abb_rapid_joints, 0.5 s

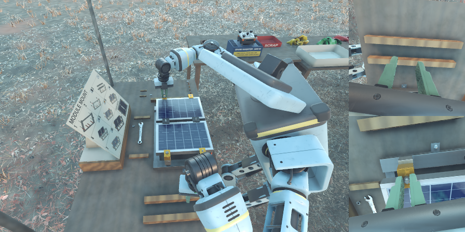R joints 137 49 -111 87 102 -83 109, 567 -333 928, 0 0 -100, -96 -27 0, 12. L joints 98 72 -47 132 100 -110 -31, 365 331 989, 1 0 -100, 100 1 1, 34. Torso joints 376. Base. Camera 405 607 1643, 8 -72 -69, -99 -10 0
T_ROB_R: MoveAbsJ [136.7,49.2,-111.2,87.3,101.8,-82.9,109.4], vmax, fine, tool0;
T_ROB_R: g_MoveTo 12.0;
T_ROB_L: MoveAbsJ [98.1,72.2,-47.2,131.9,100.2,-110.4,-30.5], vmax, fine, tool0;
T_ROB_L: g_MoveTo 33.9;
Set_torso [376.2];
Set_base [0.0,0.0,0.0];

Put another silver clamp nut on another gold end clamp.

T_ROB_R: MoveAbsJ [136.9,49.3,-111.1,87.2,101.8,-83.2,109.8], vmax, fine, tool0;
T_ROB_R: g_MoveTo 27.0;
Set_base [0.1,-0.2,0.0];
